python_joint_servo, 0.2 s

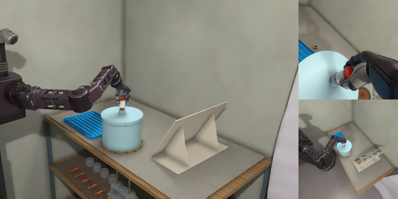R joints 112 76 -97 101 79 -72 32, 503 -371 260, -2 0 -100, 100 -10 -2, 27, tips 13 17 105, 21 56 105, 5 58 106, -9 36 47, -18 35 43. Torso joints 621. Base. Camera -580 -1456 835, 72 60 -34, 65 -76 4
arm.servo_j([1.952, 1.321, -1.687, 1.758, 1.381, -1.265, 0.555])
arm.gripper.move(0.027)
arm.move_thumb(0.013, 0.017, 0.105)
arm.move_index(0.021, 0.056, 0.105)
arm.move_middle(0.005, 0.058, 0.106)
arm.move_ring(-0.009, 0.036, 0.047)
arm.move_little(-0.018, 0.035, 0.043)
torso.move(0.621)
base.move(0.000, 0.000, 0.000)

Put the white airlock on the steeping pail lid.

arm.servo_j([1.954, 1.320, -1.686, 1.755, 1.384, -1.268, 0.552])
arm.gripper.move(0.038)
arm.move_thumb(0.013, 0.008, 0.104)
arm.move_index(0.022, 0.067, 0.105)
arm.move_middle(0.005, 0.069, 0.105)
arm.move_ring(-0.009, 0.035, 0.048)
arm.move_little(-0.018, 0.035, 0.045)
